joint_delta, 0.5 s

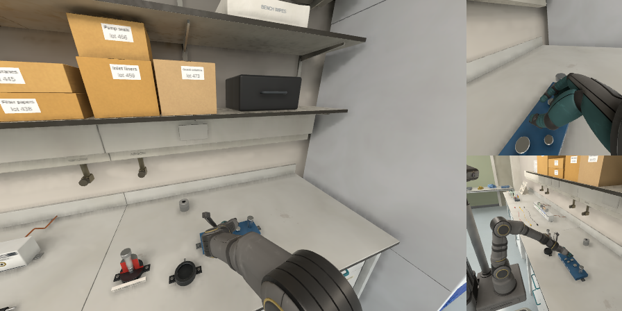R joints -5 2 9 126 96 -41 -2, 524 -4 87, 75 13 -65, 16 -99 -1, 16, tips 12 19 105, 13 59 105, 5 36 62. Torso joints 488. Base. Camera 27 129 600, 88 -30 -36, -32 -95 0

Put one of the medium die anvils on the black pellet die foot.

R483518515515543434503499t500500500i500500500m500500500
